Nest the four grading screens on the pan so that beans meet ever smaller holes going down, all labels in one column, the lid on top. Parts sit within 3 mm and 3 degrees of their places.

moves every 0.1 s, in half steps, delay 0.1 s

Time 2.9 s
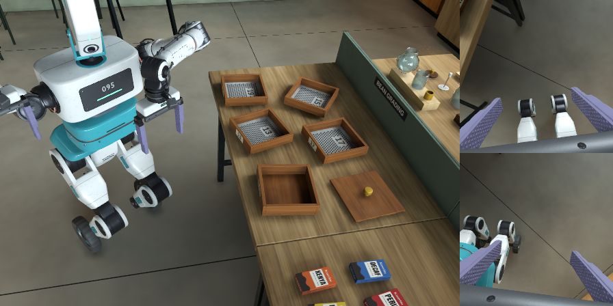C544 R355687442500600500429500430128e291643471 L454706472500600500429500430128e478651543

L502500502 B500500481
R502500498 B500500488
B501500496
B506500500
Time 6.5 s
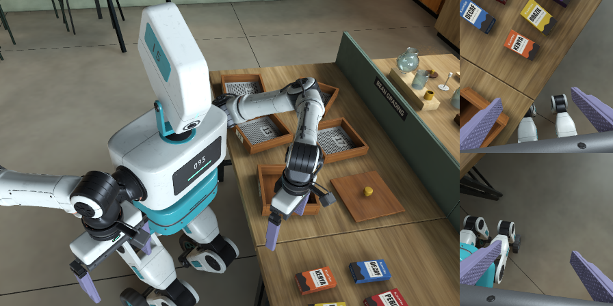C544 R453688349500600500440500420128e382643371 L546706393500600500440500420128e559651464

B500500573
B500500576
B500500577
R502500500 B500500577
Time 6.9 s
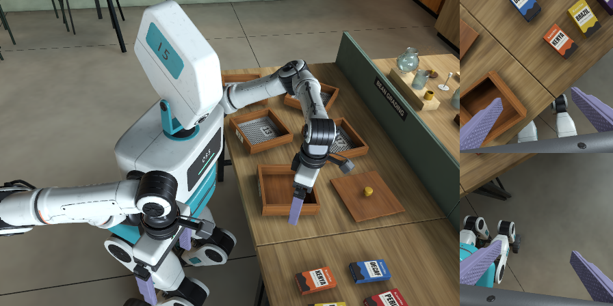C544 R478687350500600500460500409128e404643356 L559706415500600500460500409128e556651486

B500500575
B500500572
B500500567
B500500561
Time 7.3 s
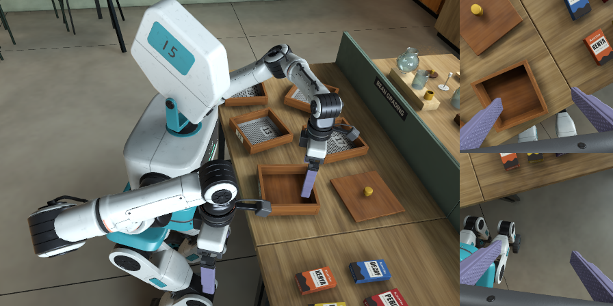C544 R502687358500600500482500402128e429643347 L566706440500600500482500402128e547651509

B500500554
B500500546
R498500498 B500500536
B500500526
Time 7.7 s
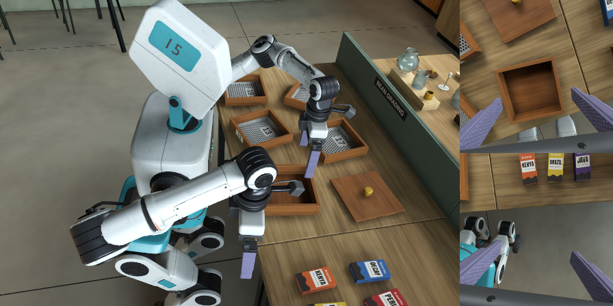C544 R518687366500600500497500400128e448643343 L568706457500600500497500400128e537651523

L500500498 B500500516
R498500500 L501500496
hold
hold
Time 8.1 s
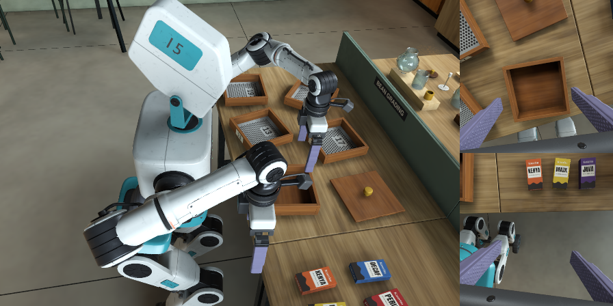C544 R521687369500600500501500400128e455643343 L568706461500600500501500400128e533651527

L500500502
hold
hold
L500500502500500500494
L497506516500496500500
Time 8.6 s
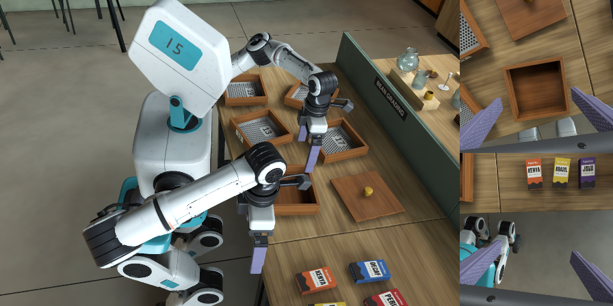C544 R521687369500600500501500400128e454643343 L568706461500600500501500400128e533651527

L491514531500494500481
L486522552500490500500
L480530569500484500486
L478534579500482500500e478508581
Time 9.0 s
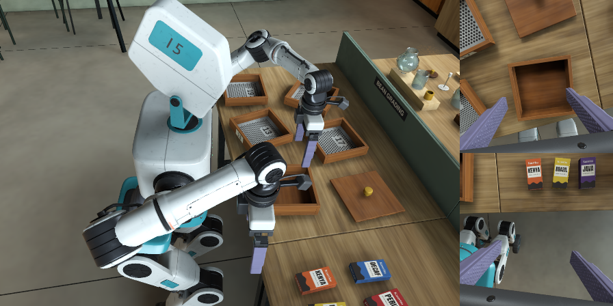C544 R521687369500600500501500400128e454643343 L566709468500600500506500400109e532652534

L477534583500482502485e473510582
L477534585500484502500e469516581
L477536585502484500486
L475534585502482500500
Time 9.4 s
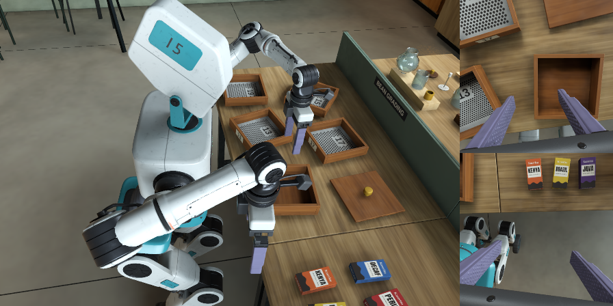C544 R521687369500600500501500400128e454643343 L561717486500600499520499402080e527655553

L475534583500482500486
L477536583502482500500
L477536583502482502489
L479540573502484502500e455530555
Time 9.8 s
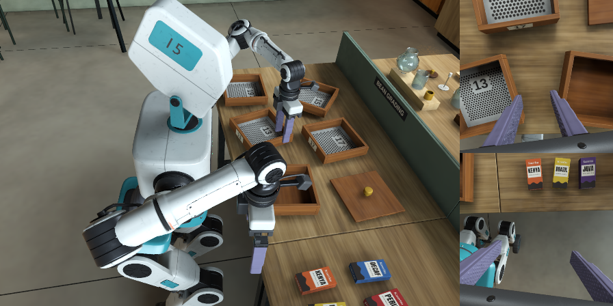C544 R521687369500600500501500400128e454643343 L556725505501600500533499406052e518662570

L484546562502488500500e461528545
L490542537502492500500e477522528
L497534514
L500518502
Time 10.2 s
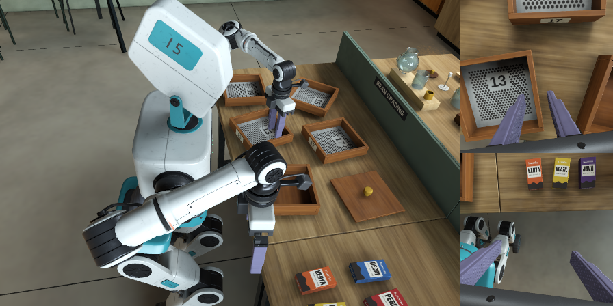C544 R521687369500600500501500400128e454643343 L552734518500600500542500409041e509668580

L500506502500500500500
hold
hold
L500518498
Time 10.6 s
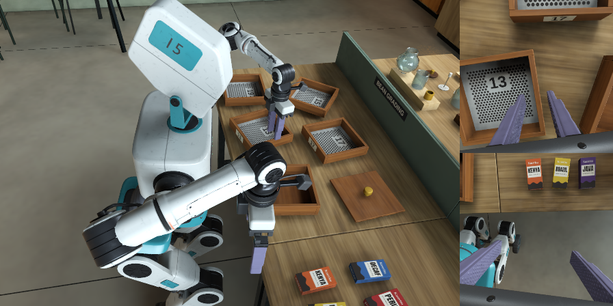C544 R521687369500600500501500400128e454643343 L552737519500600500542500409041e509669580

L498536498
L498546500
L500548500
L500544500
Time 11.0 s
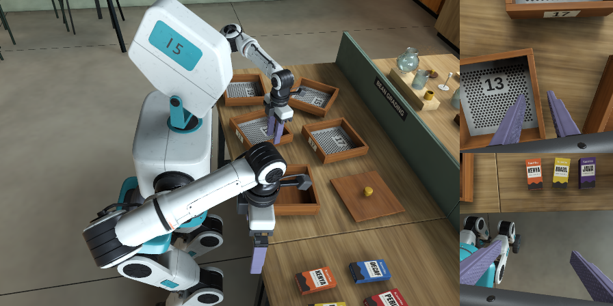C544 R521687369500600500501500400128e454643343 L552743518500600500542500409041e510672581

L500534500
L498520500
L500506500
hold
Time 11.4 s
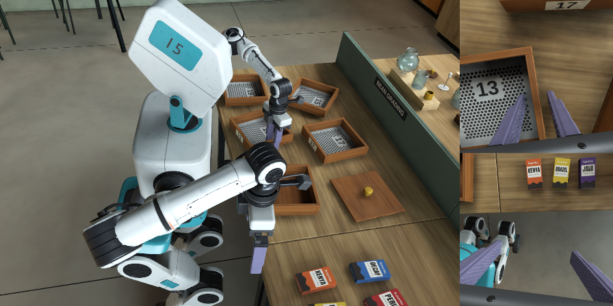C544 R521687369500600500501500400128e454643343 L552751518500600500542500409041e511675581

L500498500500500500460
L500500500
hold
hold
hold
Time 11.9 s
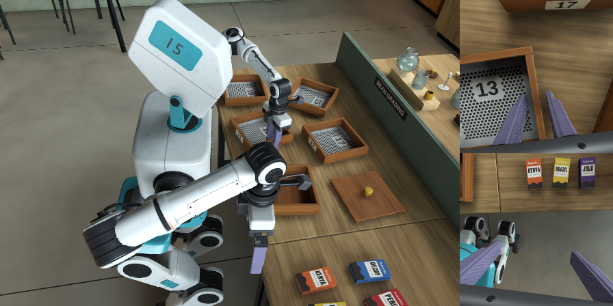C544 R521687369500600500501500400128e454643343 L552751518500600500542500409024e511675581

hold
hold
hold
L500482500
L500462498e495480497
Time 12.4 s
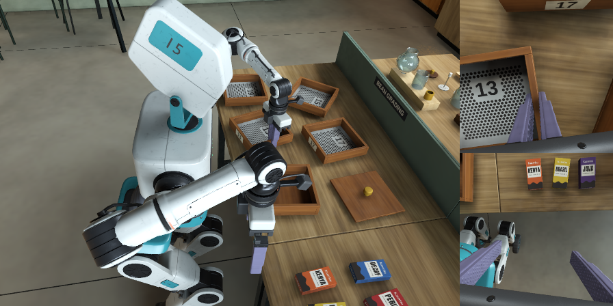C544 R521687369500600500501500400128e454643343 L552751518500600500542500409011e511675581

L501438486502502500500e503466486
L503422468502504500500e517458471
L507432442502508500500e535456455
L510456420502512500500e550460440
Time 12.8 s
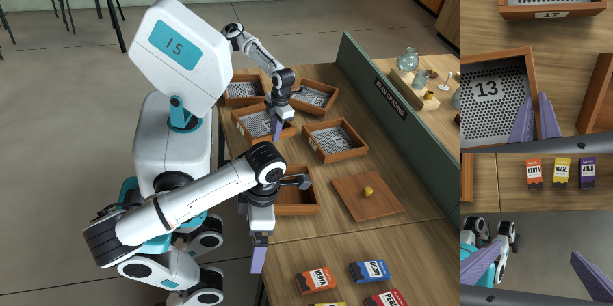C544 R521687369500600500501500400128e454643343 L552737513500600499541499409011e512669579

L513476407502514500500e557466429
L512486402500514500500e556474422
L512490402500514500500e551478419
L512492402500514500500e547482416
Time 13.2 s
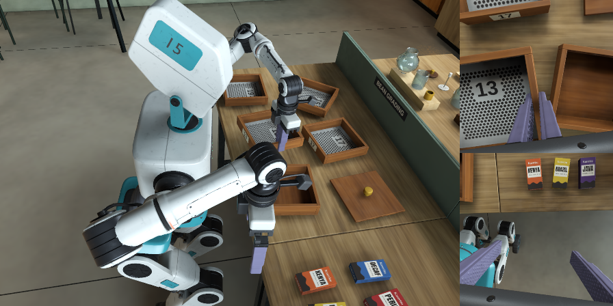C544 R521687369500600500501500400128e454643343 L555732492500600500531500405011e523661564

L512490402500516500500e542486413
L512490402500516500500e537490410
L512490402502514500500e531492407
L511490404502514498500
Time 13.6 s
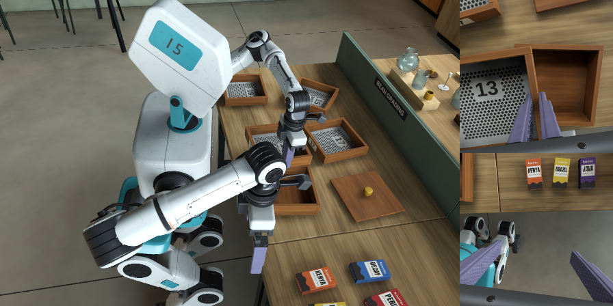C544 R521687369500600500501500400128e454643343 L557731470499600500519500402011e533658544

L512490402500514498500
L511492404500514500500
L512500410500512500500
L512510421500510498500e504510419
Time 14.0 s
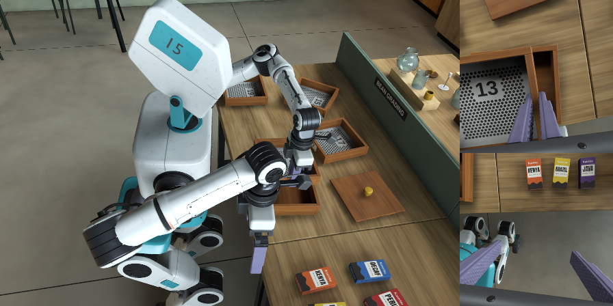C544 R521687369500600500501500400128e454643343 L560729449499600500509500400011e538659523

L507522448500508498500e502510447
L505526479
L502518498
hold
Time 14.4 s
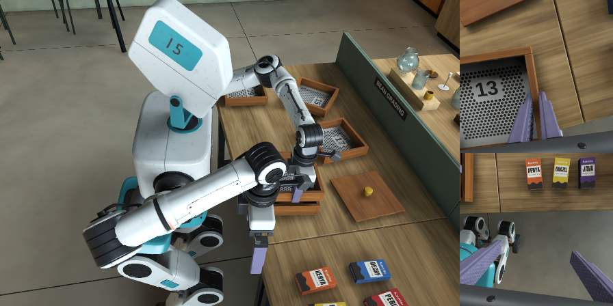C544 R521687369500600500501500400128e454643343 L561734439500600499504499400011e539662511

hold
L500496502504500501500
hold
hold
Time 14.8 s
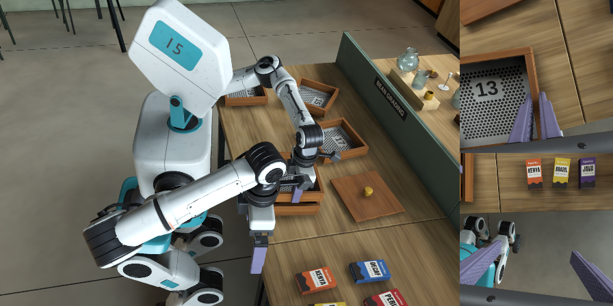C544 R521687369500600500501500400128e454643343 L561734439500600500504500400011e540663511

L500510500
L500520500
L500520502
L500514502
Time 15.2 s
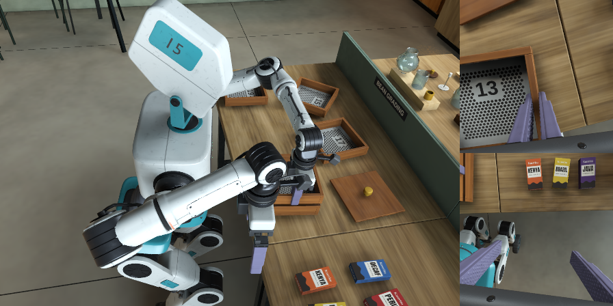C544 R521687369500600500501500400128e454643343 L561738439500600500504500400011e540664511

L500512502
L500510502
L500506500
L500506500500500500529
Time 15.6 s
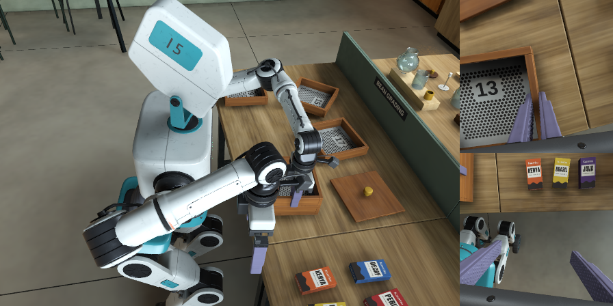C544 R521687369500600500501500400128e454643343 L561740439500600500504500400011e541665511

hold
hold
hold
hold
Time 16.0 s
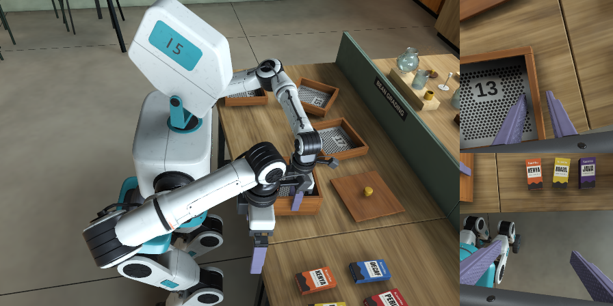C544 R521687369500600500501500400128e454643343 L561741439500600500504500400040e541666511

L500498500
hold
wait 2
L500482500
L500460500
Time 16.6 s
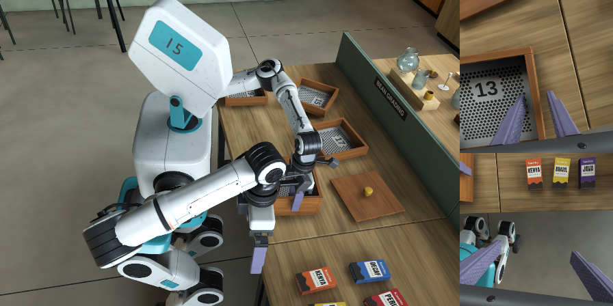C544 R521687369500600500501500400128e454643343 L561739439500600500504500400040e541665511

L501434504e485466503
L502418511
L507422534500504500500
L515440563500508500500
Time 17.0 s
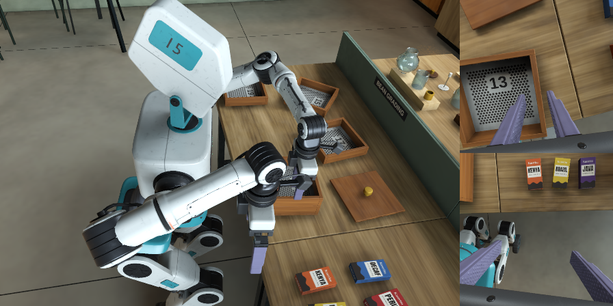C544 R521687369500600500501500400128e454643343 L562725441500600500503500400040e538659512

L520468584500510500500
L522494595500510500500e494498581
L523506597502512500500
L521508597502512500500
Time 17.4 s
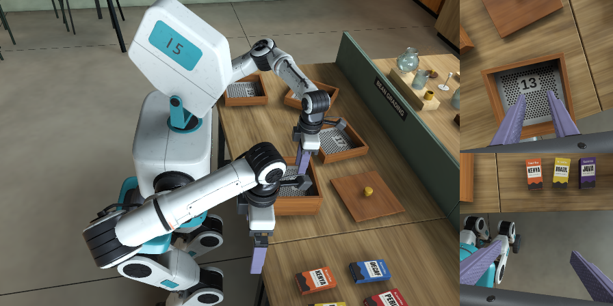C544 R521687369500600500501500400128e454643343 L566719460500600499496499400040e537657527

L521510597500510500500
L523510599500510500500
L523510599502512500500e478514569
L523510597502512500500e476512562
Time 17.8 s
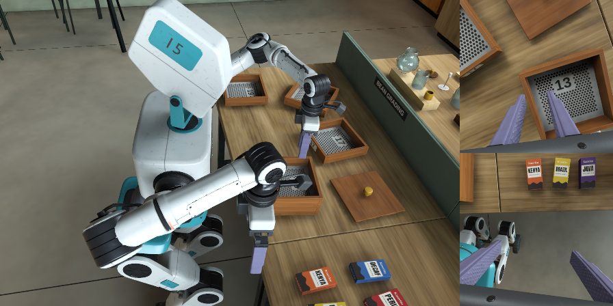C544 R521687369500600500501500400128e454643343 L572722485500600499486499401040e533662549

L523508597502510500500e477516558
L523510599502510500500e475520556
L521510597502512500500e474520554
L523508597502512500500e473520549
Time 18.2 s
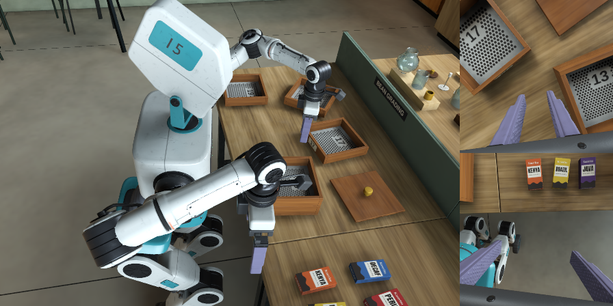C544 R521687369500600500501500400128e454643343 L577724507500600499477499403040e527666562

L523508597500510500500e474520543
L523510599500510500500e472520541
L523510597502512498500e476516534
L523508597502512498500e479516528
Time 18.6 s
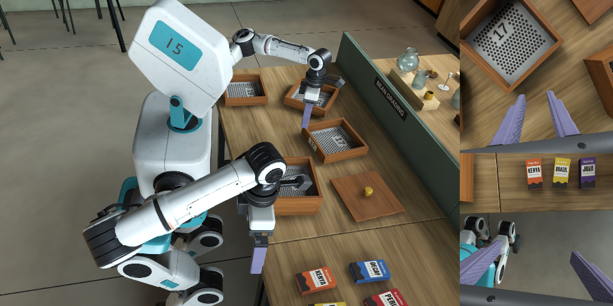C544 R521687369500600500501500400128e454643343 L581726526500600499470499405040e522670570

L523508597502510500500e480516524
L523510597500510500500e483516521
L523510597500512498500e488512516
L523508597502512498500e492510510
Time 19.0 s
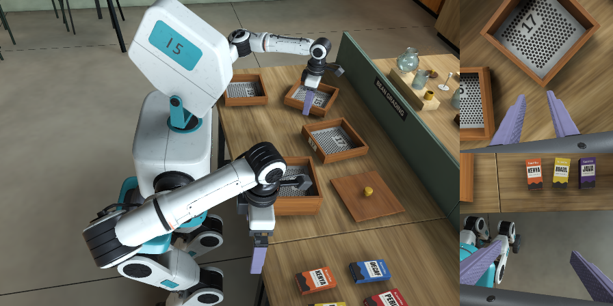C544 R521687369500600500501500400128e454643343 L587728548500600499462499408040e518673575

L523508597502510500500e495510505
L521510597502510500500e502508500
L521518591502510498500
L519524580502510498500
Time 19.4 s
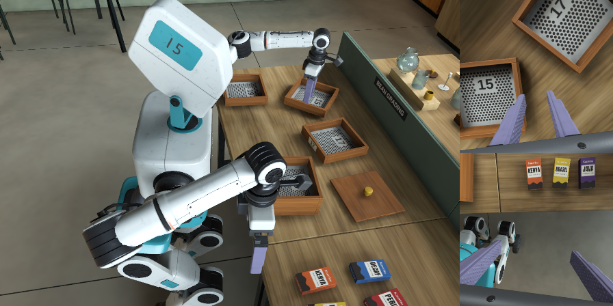C544 R521687369500600500501500400128e454643343 L591730569500600499455499411040e518675577

L513532550
L508532520
L503520505
L502506500500502498500
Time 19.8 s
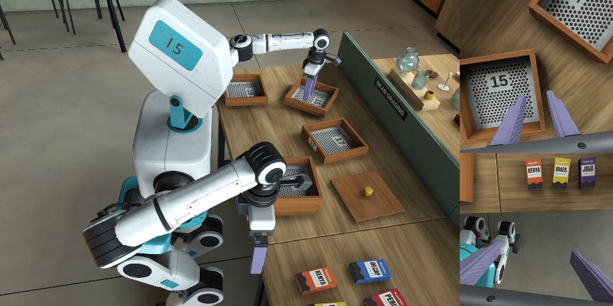C544 R521687369500600500501500400128e454643343 L594737579500600500451500413040e519679576

hold
L500500500500500500500
hold
L498502498
L499518496
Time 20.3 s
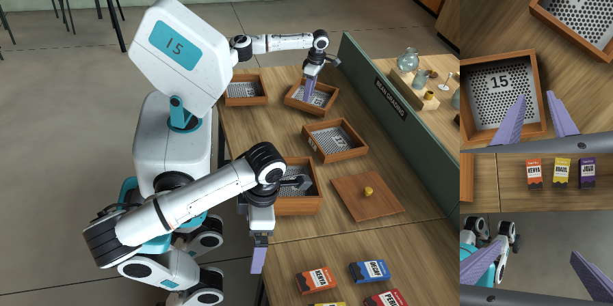C544 R521687369500600500501500400128e454643343 L594737579500600500451500413040e519679577

L498536498500498502500
L498546500
L500548500
L500542500
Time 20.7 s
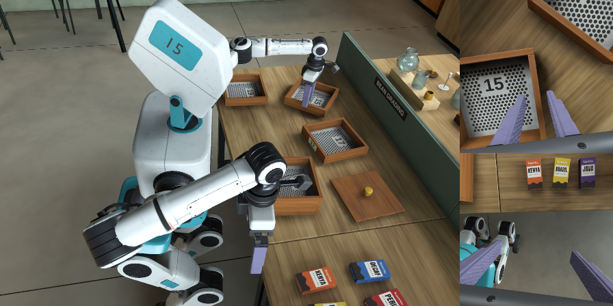C544 R521687369500600500501500400128e454643343 L593746578499600499452499412040e519683578

L500534500e495504503
L500520500e498500502
hold
hold
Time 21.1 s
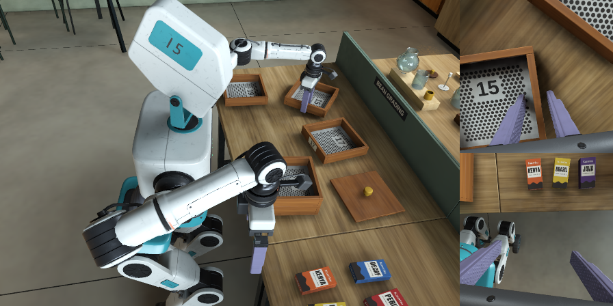C544 R521687369500600500501500400128e454643343 L593751578500600499452499413040e519684578

L500500500502500500460
hold
hold
hold
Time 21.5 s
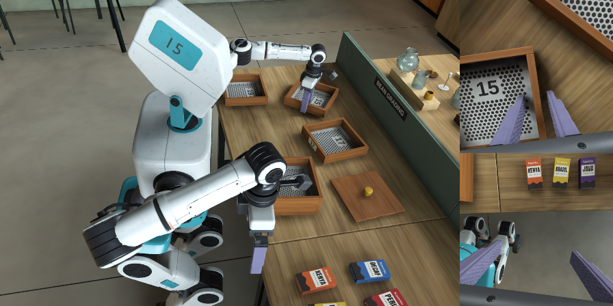C544 R521687369500600500501500400128e454643343 L593751578499600500452500412040e519684578

hold
hold
hold
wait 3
L500480500
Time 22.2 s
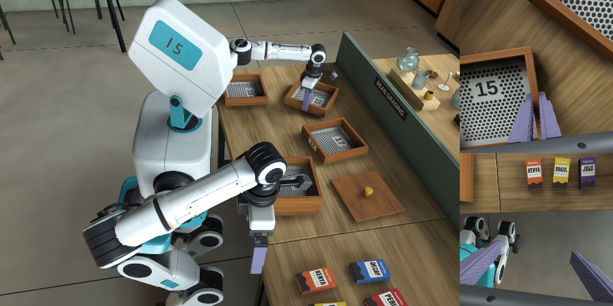C544 R521687369500600500501500400128e454643343 L593751578499600500452500413011e519684578

L500456498
L499426487
L495406474502498498500
L490410453502494498500
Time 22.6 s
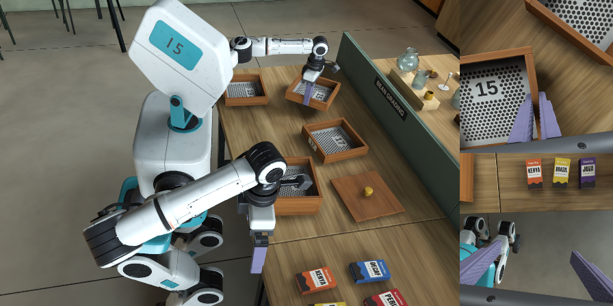C544 R521687369500600500501500400128e454643343 L593740576499600499452499412011e519681577

L485426431500492498500e493466496
L481452412500492498500e495472497
L477472403500490500500e497480495
L476484396500490500500e504486493
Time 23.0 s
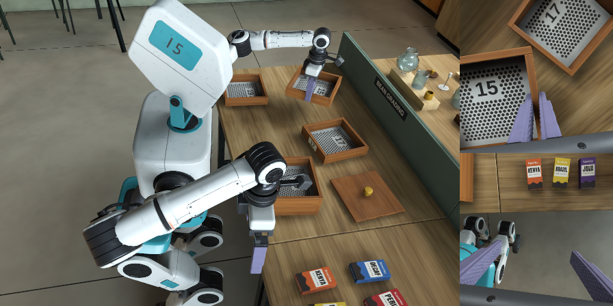C544 R521687369500600500501500400128e454643343 L589726560500600500458500409011e518674576

L477490394500490500500e509488488
L476492396500488500500e512484482
L476492396500488500500
L476492396502490500500
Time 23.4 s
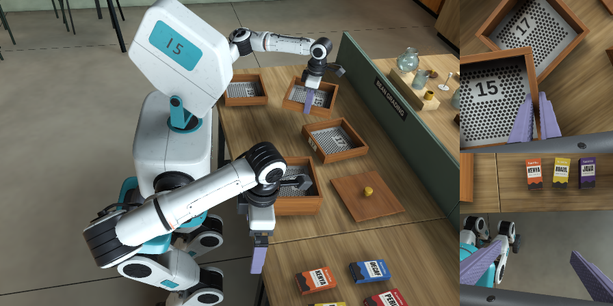C544 R521687369500600500501500400128e454643343 L584724537499600499467499406011e519671574

L477492394502490500500
L477492394500490500500
L476492396500488498500e524476458
L476492396500488498500e525472450
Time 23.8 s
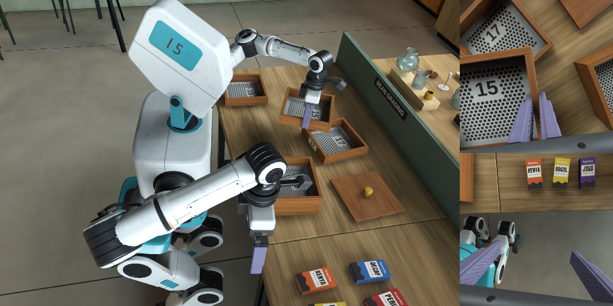C544 R521687369500600500501500400128e454643343 L578723511499600499477499403011e526667564

L476490396500490500500e527476445
L476492396500490500500e528480439
L476492396502488498500e527480432
L476490396502488498500e524478428
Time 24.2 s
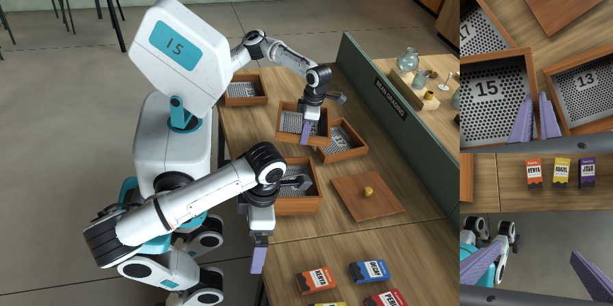C544 R521687369500600500501500400128e454643343 L573721490500600499484499401011e531663554

L476490398500490500500e521480425
L476492398500490500500e518482420
L478492397500490500500e515484415
L476490396502490498500e510484410
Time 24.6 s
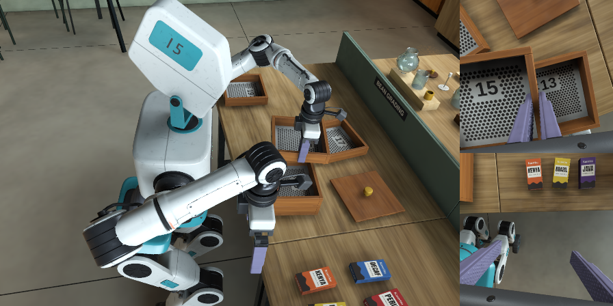C544 R521687369500600500501500400128e454643343 L567720464499600499495499400011e536658533

L476492398502488498500e504488409
L477500401500488500500e500494410
L481508412500492500500e498500420
L486520444500496498500
